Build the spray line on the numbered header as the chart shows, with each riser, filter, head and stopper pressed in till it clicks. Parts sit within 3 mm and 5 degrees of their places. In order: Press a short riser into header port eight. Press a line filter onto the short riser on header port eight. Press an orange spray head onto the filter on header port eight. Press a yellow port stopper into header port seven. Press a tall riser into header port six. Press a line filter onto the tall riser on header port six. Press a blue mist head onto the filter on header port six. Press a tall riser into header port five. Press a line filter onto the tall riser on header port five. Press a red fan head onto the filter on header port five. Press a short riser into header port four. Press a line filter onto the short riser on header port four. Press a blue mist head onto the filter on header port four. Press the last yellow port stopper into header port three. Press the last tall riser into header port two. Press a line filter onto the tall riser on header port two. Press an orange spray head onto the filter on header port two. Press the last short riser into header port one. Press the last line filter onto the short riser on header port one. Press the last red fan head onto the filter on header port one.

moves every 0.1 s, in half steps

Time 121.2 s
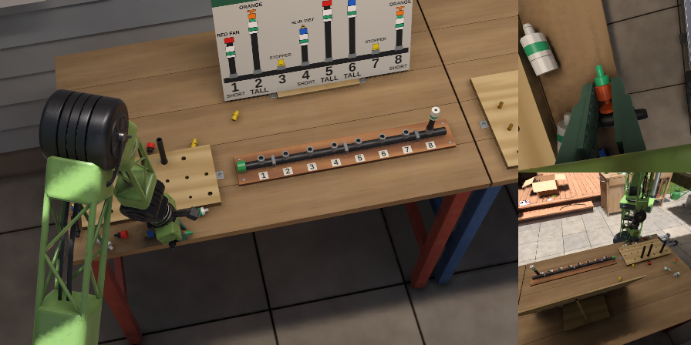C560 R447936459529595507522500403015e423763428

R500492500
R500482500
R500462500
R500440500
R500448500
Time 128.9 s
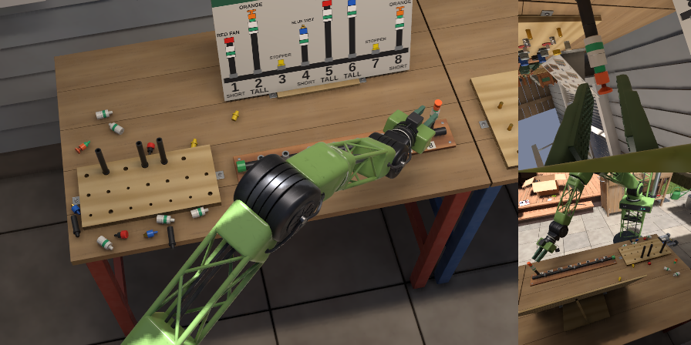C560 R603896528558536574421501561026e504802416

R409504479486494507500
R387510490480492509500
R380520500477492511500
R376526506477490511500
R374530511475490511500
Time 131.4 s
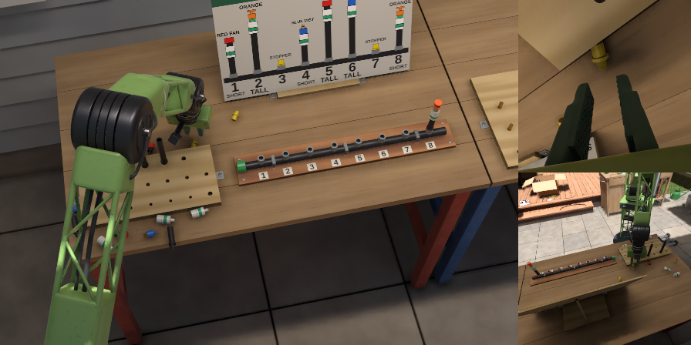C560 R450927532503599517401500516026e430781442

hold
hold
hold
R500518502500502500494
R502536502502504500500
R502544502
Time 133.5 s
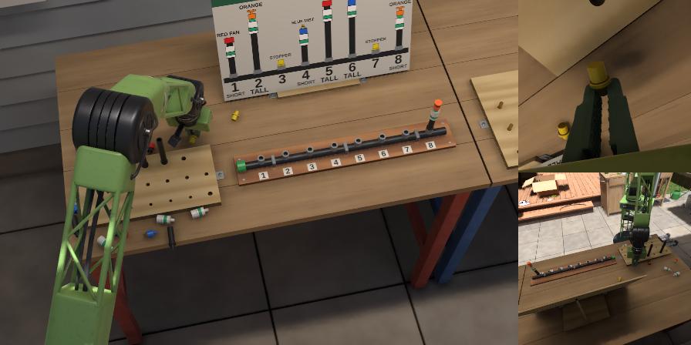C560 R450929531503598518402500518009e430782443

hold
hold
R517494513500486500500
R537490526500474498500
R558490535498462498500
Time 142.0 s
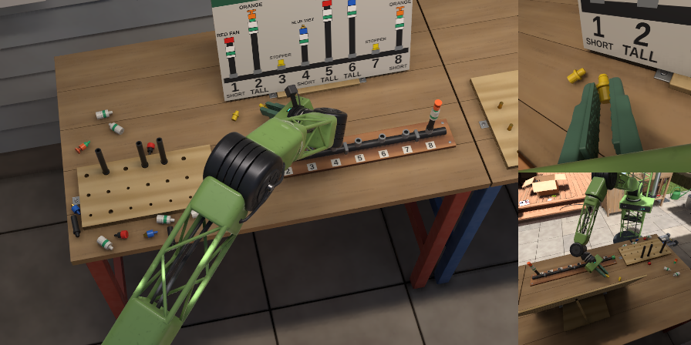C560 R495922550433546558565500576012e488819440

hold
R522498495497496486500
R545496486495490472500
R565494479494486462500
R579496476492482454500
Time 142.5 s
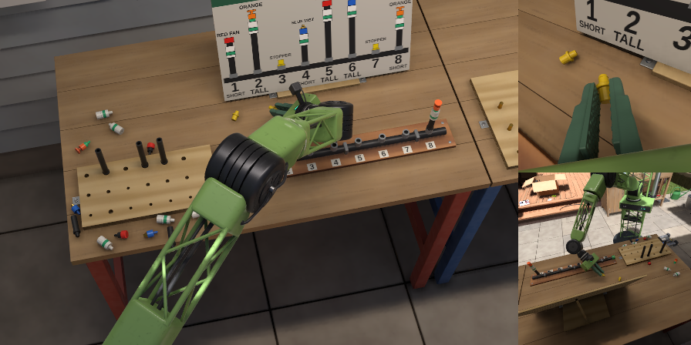C560 R504921548439559552559491580012e489816437

R587492473491480448500
R593490473491480444500
R595490475489480444500
R597490475489480444500
R597490475489480444500
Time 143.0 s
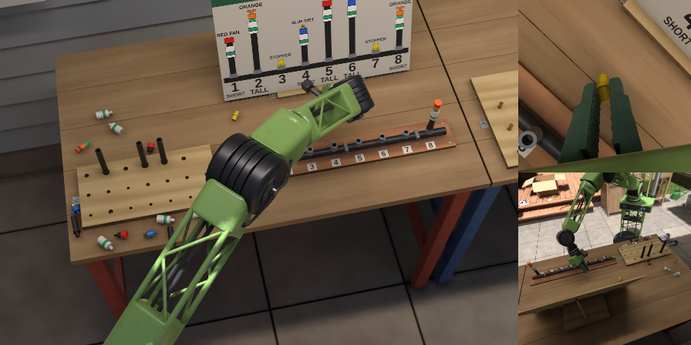C560 R529919540467587536533475591012e490811434

R599486477489480446500
R601486479489478446500
R601486481489478444500
R601486481489478444500
R603486483489478446500
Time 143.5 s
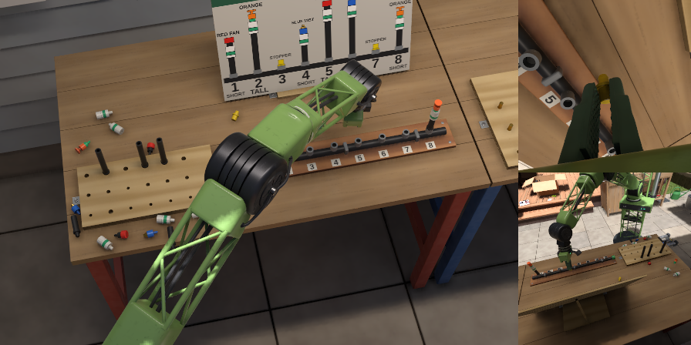C560 R554915535504597526503474597012e490808433

R605486483487478447500
R603486485487478447500
R601488487489478446500
R599494487489476450500
R582508490492480460500
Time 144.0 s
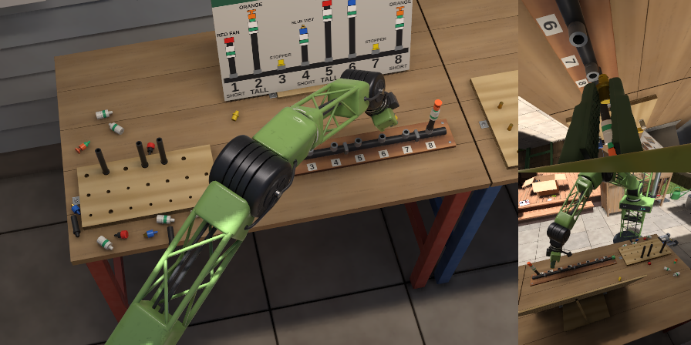C560 R586911530547585521470493595012e492810432

R560522493494486470500
R532532496497492482500
R510536499
R500524500
hold
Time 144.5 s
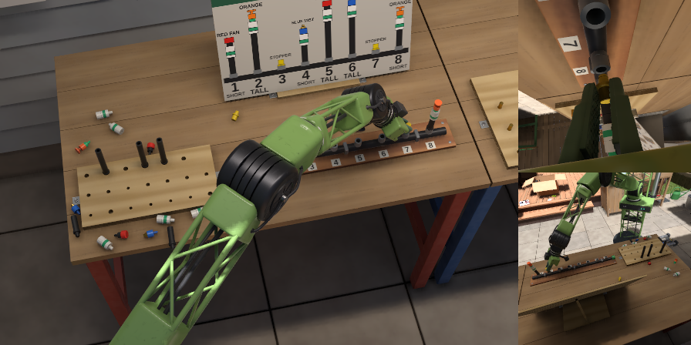C560 R594918530558578523463500593012e495816433

R500500498
hold
hold
hold
R500502500498500502500
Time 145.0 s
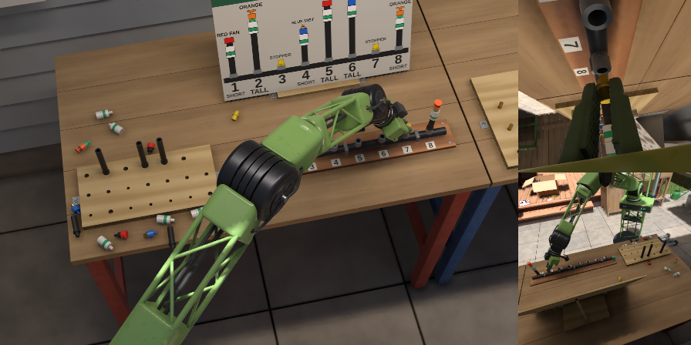C560 R594918529558579523463500593012e495816433

R498506500498500504500
R498510500
R500510500
R500510500
R500512500
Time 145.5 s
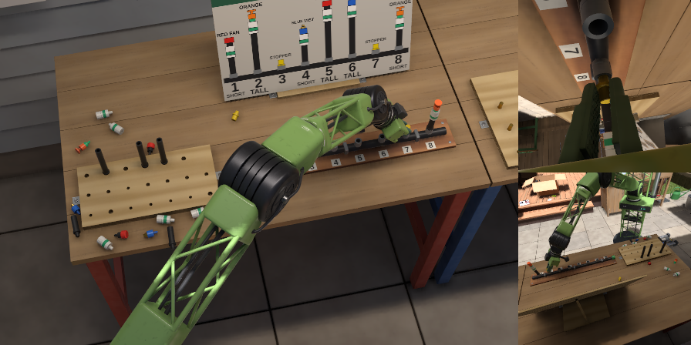C560 R594921529556580522463500593012e496817434

R500512500
R500512500
R500510500
R500514500
R500518500
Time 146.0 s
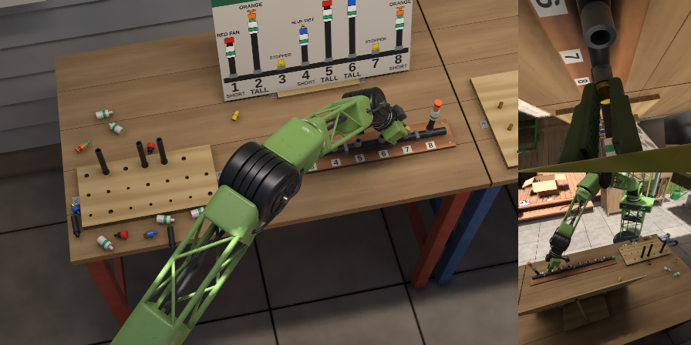C560 R594922529557579523463500593012e496818434

R500524500
R500528500
R500534500
R500502500498500502500
hold
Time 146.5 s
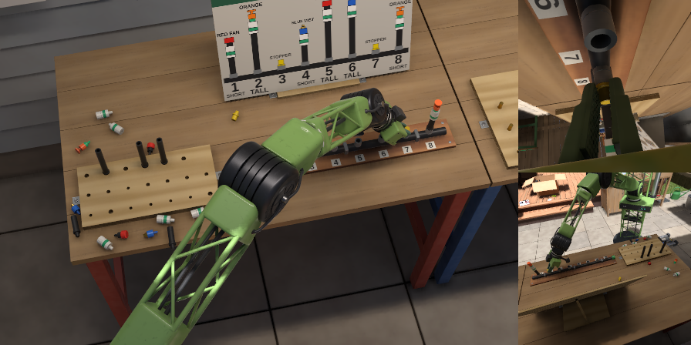C560 R594923530557579523463500593012e496818434

hold
hold
hold
hold
R500502500500500502517
R500502500498500504500
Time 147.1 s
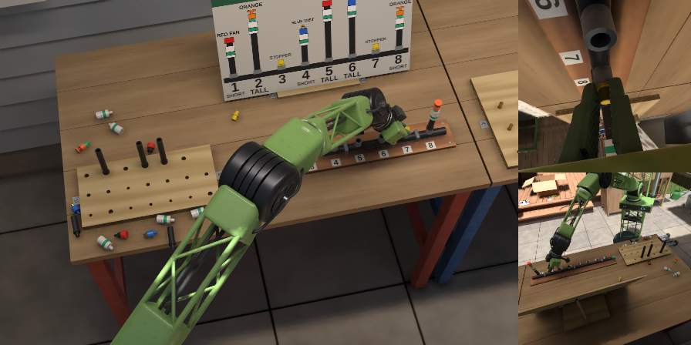C560 R594923529556579522463500593016e496818434

R500502500498500502500
hold
hold
hold
R494492496
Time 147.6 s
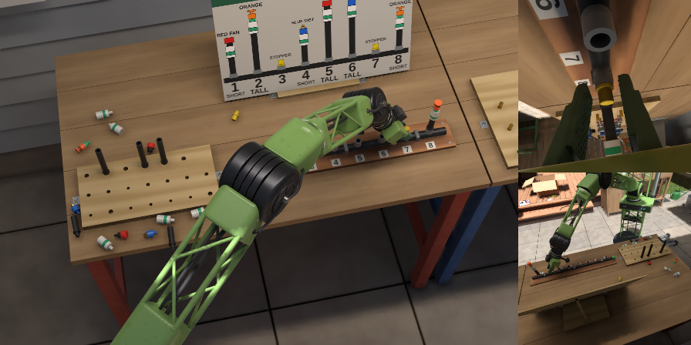C560 R593923529556580522463500593029e496819434

R482474493
R467458490500498500500
R455454486500496500500
R437456485500488502500
R409460485500478502500
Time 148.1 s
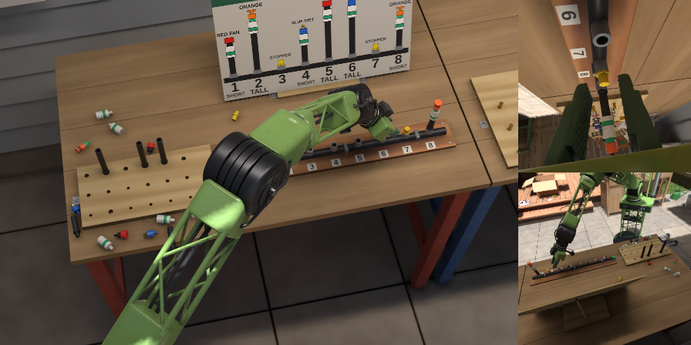C560 R581912526554580526457500590029e489804430

R387468484500470502500
R375476484500466502500
R373484483500462504500
R369488483500460504500
R371492481500462502500
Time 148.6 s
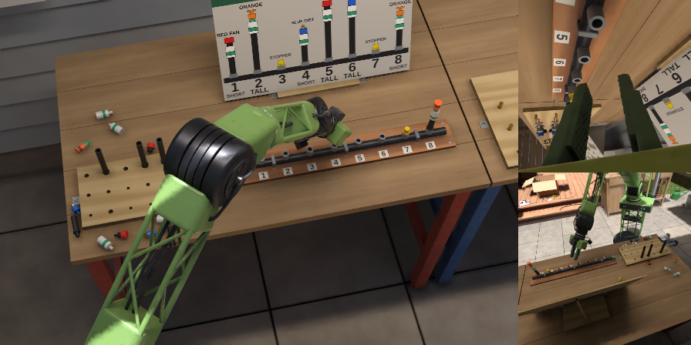C560 R546906521541580543429499570029e475780422

R371496477500462502500
R377496476500464500500
R391496482502468500500
R399502485504470502500
R395502483504470502500
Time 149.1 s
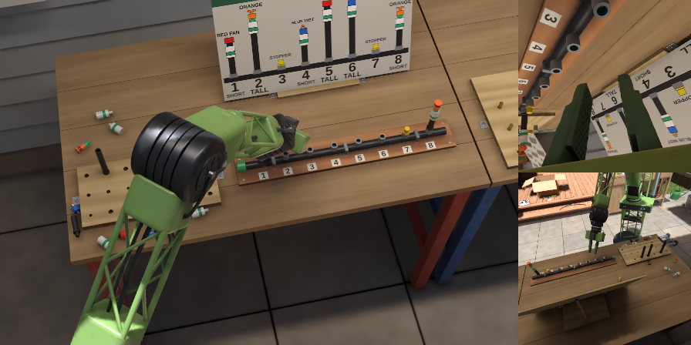C560 R516904516525579556411497545029e463767417

R379500480504464502500
R369498477504462500500
R366498473504462500500
R369498475504462500500
R368498473504460500500
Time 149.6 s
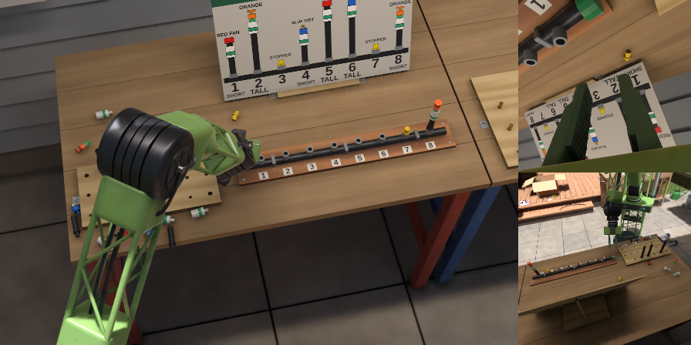C560 R480903509505576564401497511029e451758413

R367500475504460500500
R366500473506460500500
R369502475506462500500
R369504475506462500500
R369512479506462502500
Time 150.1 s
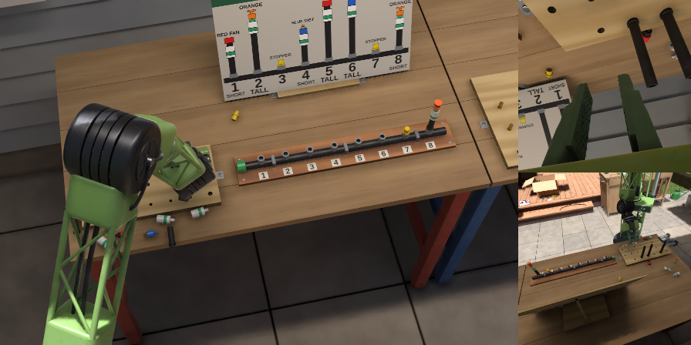C560 R443903502482573566403499475029e439753412

R369522485506462502500
R386538498504468500500
R417558514504478500500
R449566527502488500500
R473558527
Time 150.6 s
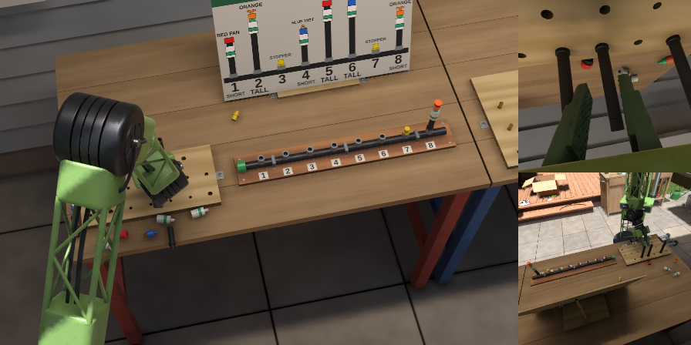C560 R420916504469571563411500455029e430761424

R487536519
hold
hold
hold
hold
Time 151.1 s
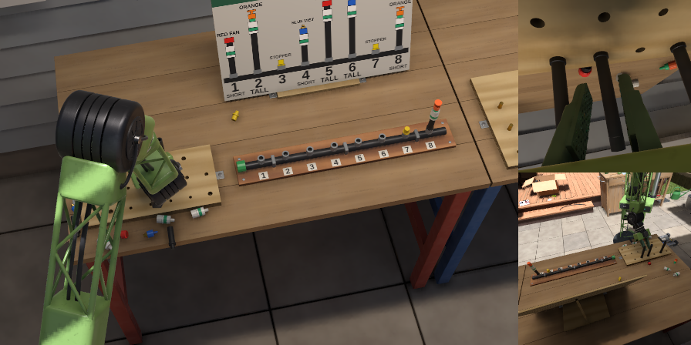C560 R419919506469571563411500455029e430765429

R495516514500500500496
R487530527
R486536531
R487528525
R491520518
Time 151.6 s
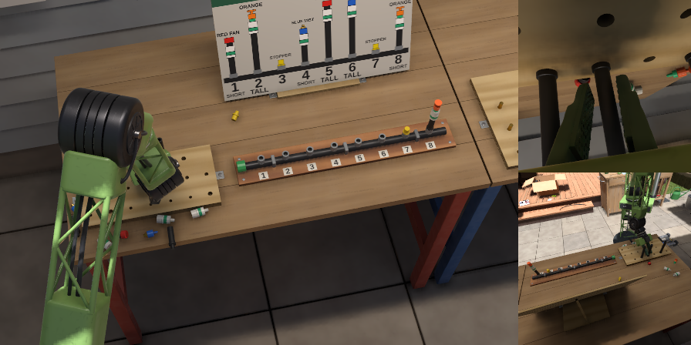C560 R416926512468571563411500455025e428772435

R494514508
R498504502500500502500
hold
hold
R500500500500500500474
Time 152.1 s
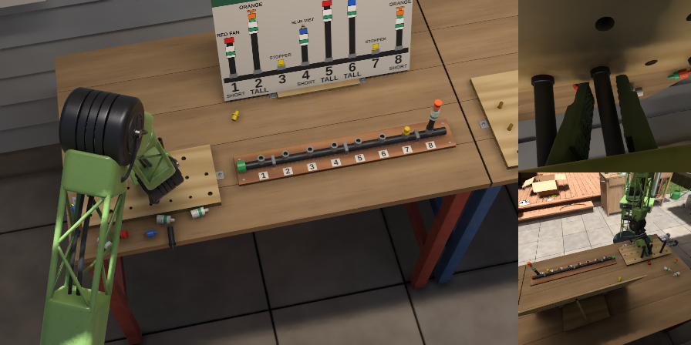C560 R415928513468571563411500455025e428773436

hold
hold
hold
R500498500
R500490500
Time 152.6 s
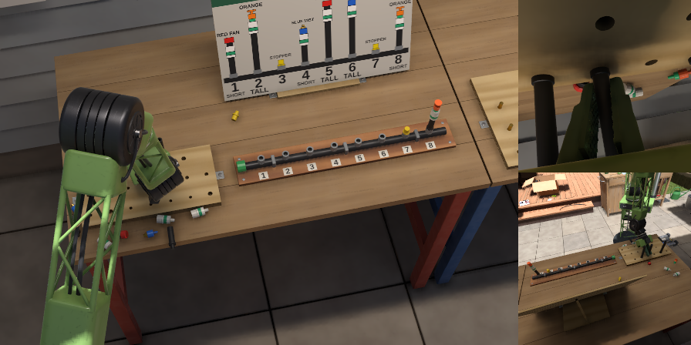C560 R416927513468571563411499455014e428773436

R500480500
R500468500
R500462500
R500474500
R500492500
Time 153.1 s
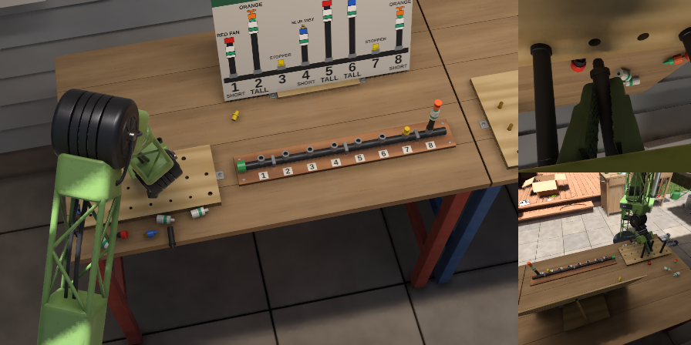C560 R416920513468571563411500455014e427768432

hold
hold
R490472507500500498500
R485446517500502496500
R502422534500506494500
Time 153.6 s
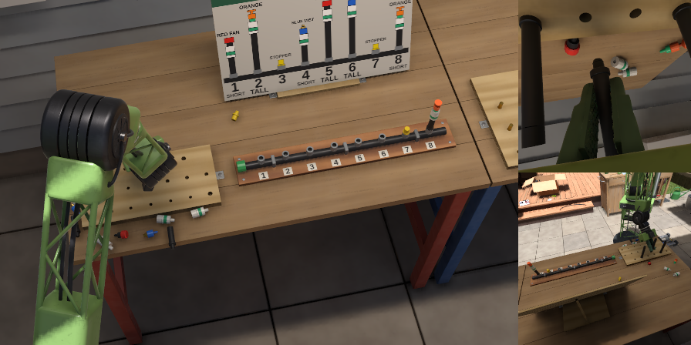C560 R414912515470571563410501456014e424763428

R533420550502508494500
R571434554504508496500
R601458551504508498500
R618478542504510498500
R622486532504510498500
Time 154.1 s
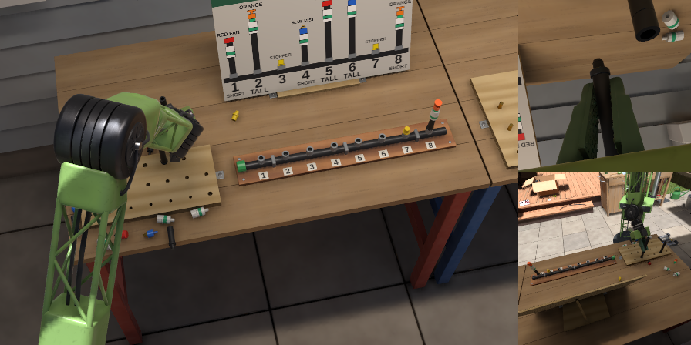C560 R438899529478571567407505464014e431759422

R625494526502510498500
R627502521502512500500
R627502515502512500500
R627502513502512500500
R627504511500514500500
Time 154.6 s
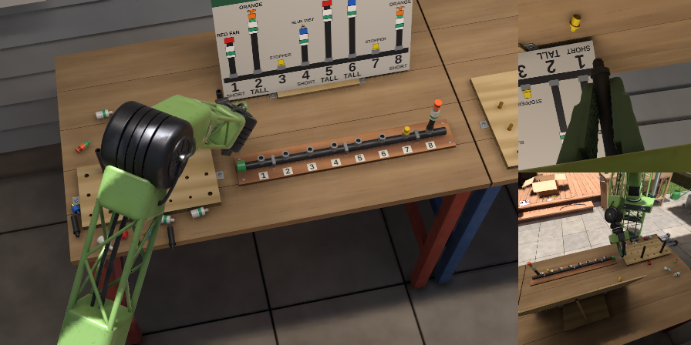C560 R473899534485570570404505474014e450765422

R627504509500514500500
R626504505502514502500
R628508501502514502500
R628506499500514502500
R626504497500514502500
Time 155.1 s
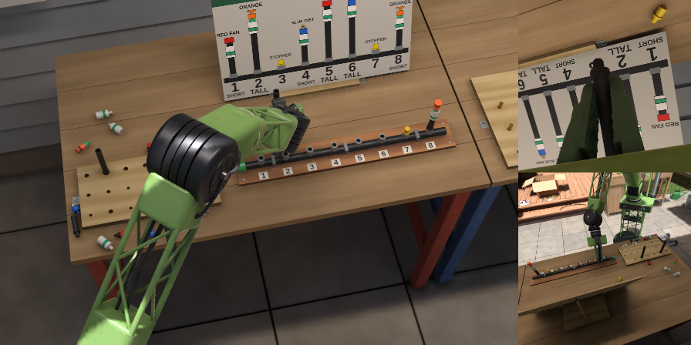C560 R509901535492570571401503486014e468774420

R626506497500516502500
R628506495500516500500
R628508495500514500500
R628508493502516502500
R628510491502516502500
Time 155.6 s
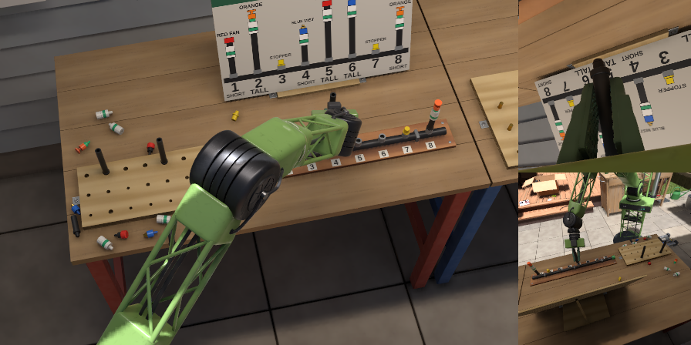C560 R544903533502570572400501501014e486784418

R626512491500516500500
R624518492500514500500
R614520490502514500500
R594526491502512500500
R566536495500510500500
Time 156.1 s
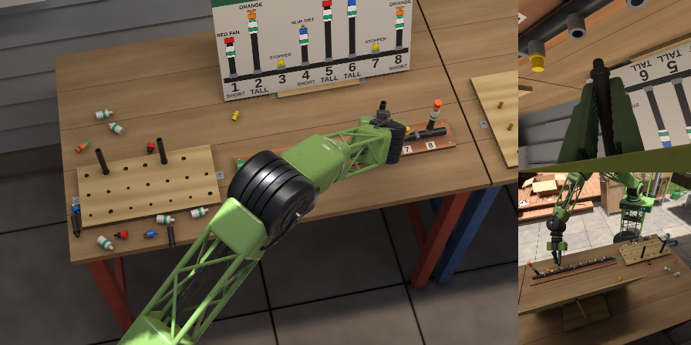C560 R574909531509570571401500513014e502798416

R534540498
R508536500
R498522500
hold
hold
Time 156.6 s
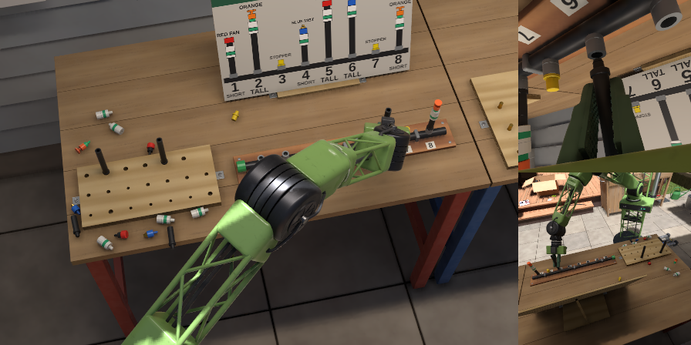C560 R577915531511570571401501514014e505804418

hold
R500502500
R500506500498500502500
R502510502
R500512502498500500500
R500510500
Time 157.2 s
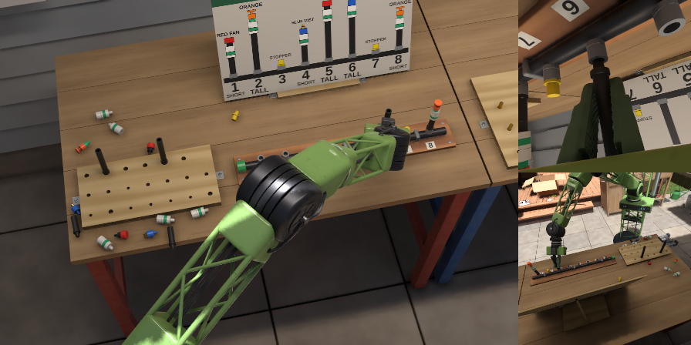C560 R577917531510571570401500514014e505806418

R500508500
R500510500
R500512500
R500512500
R500512500
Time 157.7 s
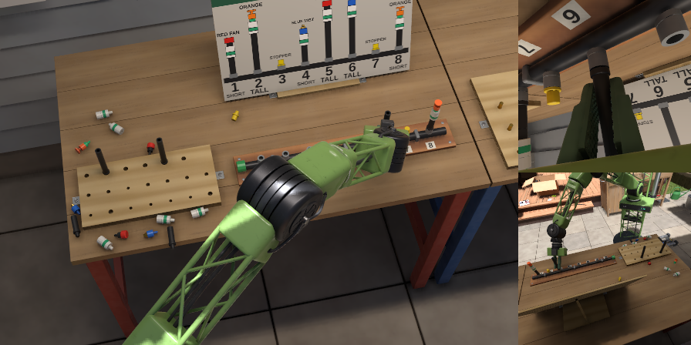C560 R577919531510570570401500514014e506807419

R500518500
R500522500
R500526500
R500502500
hold
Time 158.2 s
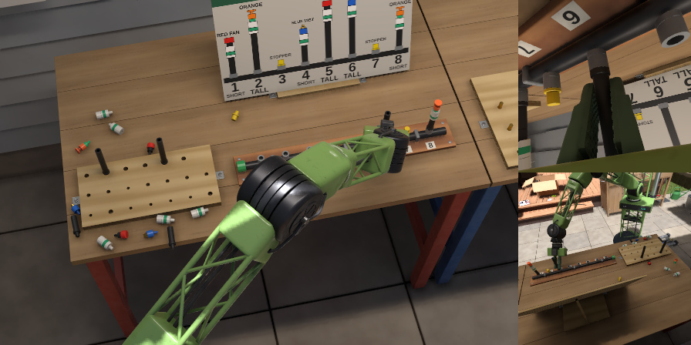C560 R577920531510570570401500514014e506807419

hold
hold
hold
hold
R502502500500500500517
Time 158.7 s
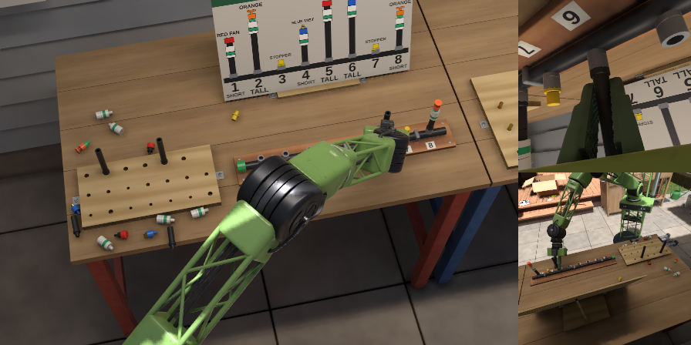C560 R577920531510571570401500514014e506807419

hold
R500500500
hold
R497490490
R497476476
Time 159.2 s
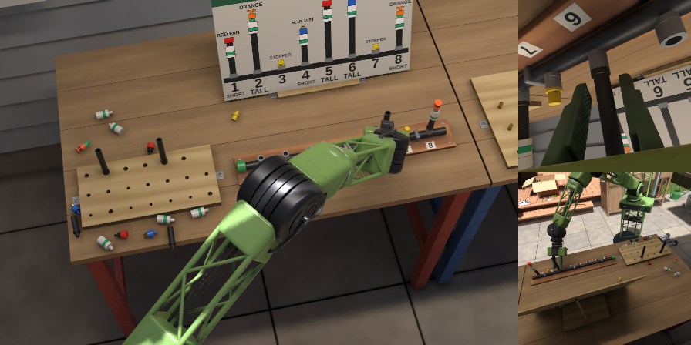C560 R577919529510571570401500514031e506806418

R492464460500500500530
R486464453498500498500
R463472444496498494500
R433482437491498490500
R409496437487496489500
